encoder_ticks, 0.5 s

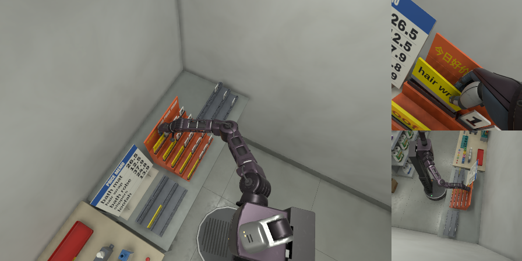R joints 48 62 -61 68 67 -32 23, 572 -430 280, 12 11 -99, 97 -22 9, 1, tips 13 32 104, 20 46 105, 6 45 105, -9 35 47, -18 35 43. Torso joints 874. Base. Camera 240 72 1483, 11 -43 -90, -97 -24 -1
2593,2753,1351,2822,2813,1683,2315,1,13,32,104,20,46,105,6,45,105,-9,35,47,-18,35,43,874,0,0,2048

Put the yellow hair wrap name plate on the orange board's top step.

2584,2741,1349,2795,2822,1700,2294,0,13,44,100,20,42,104,5,39,102,-9,36,47,-18,36,43,874,0,0,2048
